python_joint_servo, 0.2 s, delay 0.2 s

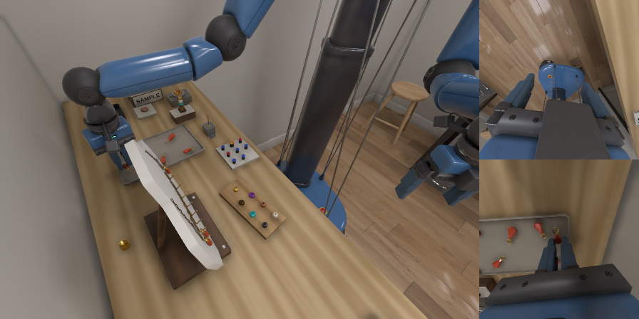R joints 52 31 57 0 -88 77, 413 -639 44, 1 -1 -100, 77 -63 1, 13. L joints -18 7 106 0 -114 18, 451 96 121, 0 0 -100, 0 -100 0, 94. Torso joints 802. Base. Camera 773 -291 509, -67 -6 -74, -13 99 4
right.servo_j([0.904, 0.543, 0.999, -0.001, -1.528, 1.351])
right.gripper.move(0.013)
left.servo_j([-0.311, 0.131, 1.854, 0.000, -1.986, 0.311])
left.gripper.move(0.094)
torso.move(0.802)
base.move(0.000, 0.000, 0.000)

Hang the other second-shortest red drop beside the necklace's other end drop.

right.servo_j([0.868, 0.409, 1.436, -0.119, -1.684, 0.781])
right.gripper.move(0.000)
left.servo_j([-0.310, 0.131, 1.855, 0.000, -1.985, 0.311])
